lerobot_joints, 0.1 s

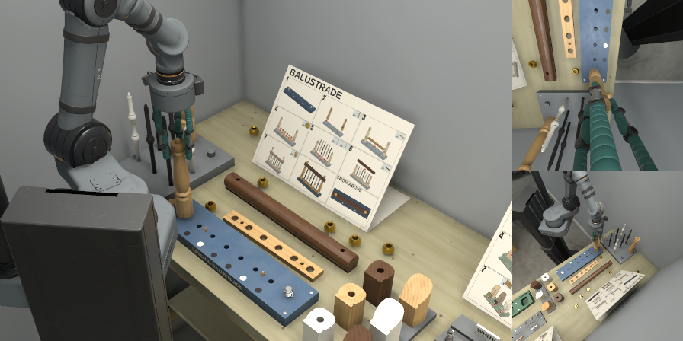R joints -40 74 11 130 -12 46 39, 398 -44 1099, 0 0 -100, -100 -8 0, 46. Torso joints 898. Base. Camera -885 -385 2083, 78 9 -63, 11 -99 -1
{"j1.pos": -39.9, "j2.pos": 73.9, "j3.pos": 10.5, "j4.pos": 129.8, "j5.pos": -11.8, "j6.pos": 46.4, "j7.pos": 39.2, "grip.pos": 36, "t1.pos": 898.0, "forward.pos": 0.0, "left.pos": 0.0, "turn_left.pos": 0.0}

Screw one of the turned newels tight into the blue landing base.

{"j1.pos": -37.2, "j2.pos": 70.7, "j3.pos": 9.4, "j4.pos": 131.4, "j5.pos": -11.8, "j6.pos": 45.9, "j7.pos": 13.1, "grip.pos": 36, "t1.pos": 898.0, "forward.pos": 0.1, "left.pos": 0.1, "turn_left.pos": 0.0}
